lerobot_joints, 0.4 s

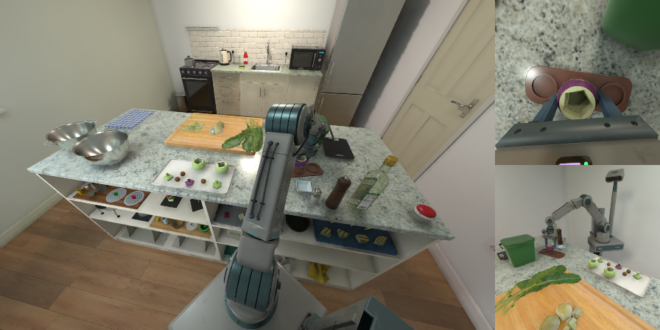R joints 61 40 -18 84 23 54 -62, 261 -574 69, 14 -7 -99, -44 -90 0, 72. Torso joints 530. Base. Head -45 42. Camera -17 91 639, 53 -52 -67, -70 -71 0
{"j1.pos": 61.3, "j2.pos": 39.7, "j3.pos": -18.2, "j4.pos": 83.7, "j5.pos": 23.1, "j6.pos": 53.8, "j7.pos": -62.1, "grip.pos": 66, "t1.pos": 530.0, "forward.pos": 0.0, "left.pos": 0.0, "turn_left.pos": 0.0, "pan.pos": -44.6, "tilt.pos": 41.8}

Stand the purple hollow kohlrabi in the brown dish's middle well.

{"j1.pos": 61.1, "j2.pos": 42.2, "j3.pos": -18.6, "j4.pos": 84.9, "j5.pos": 25.7, "j6.pos": 50.8, "j7.pos": -64.3, "grip.pos": 59, "t1.pos": 529.9, "forward.pos": 0.0, "left.pos": 0.0, "turn_left.pos": 0.0, "pan.pos": -44.6, "tilt.pos": 41.8}
